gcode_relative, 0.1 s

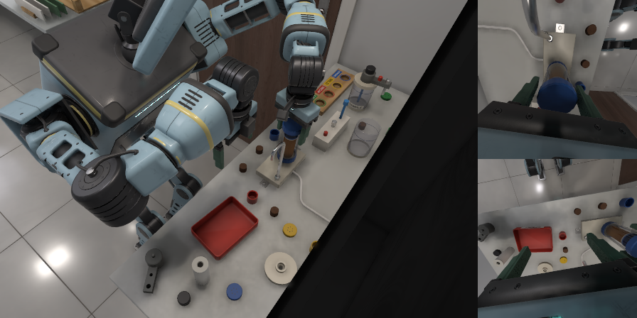R 432 -10 199, 0 0 -100, 0 100 0, 110. L 497 176 133, 0 -1 -100, -97 23 0, 69. Base. Camera 728 -444 821, -34 52 -78, 82 57 2

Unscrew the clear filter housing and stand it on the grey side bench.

T2 G91 G1 X0.0 Y0.0 Z0.0 A0.0 B0.0 C-11.4 S69.4
